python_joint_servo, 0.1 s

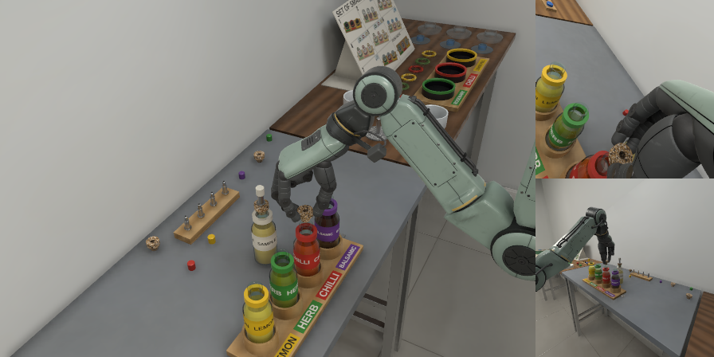R joints -7 -5 138 19 -100 -23, 437 129 194, 0 1 -100, 77 64 1, 21, tips 19 33 148, 31 73 150, 8 74 150, -13 52 68. Torso joints 763. Base. Camera -27 702 810, 56 -58 -59, -75 -66 -6
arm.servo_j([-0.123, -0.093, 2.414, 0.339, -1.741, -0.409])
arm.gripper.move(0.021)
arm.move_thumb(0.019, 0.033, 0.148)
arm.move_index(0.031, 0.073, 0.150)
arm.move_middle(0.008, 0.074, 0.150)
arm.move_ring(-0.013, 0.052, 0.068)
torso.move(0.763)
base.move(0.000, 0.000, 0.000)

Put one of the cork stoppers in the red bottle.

arm.servo_j([-0.126, -0.104, 2.407, 0.337, -1.723, -0.414])
arm.gripper.move(0.006)
arm.move_thumb(0.020, 0.051, 0.144)
arm.move_index(0.030, 0.064, 0.147)
arm.move_middle(0.008, 0.067, 0.147)
arm.move_ring(-0.013, 0.051, 0.068)
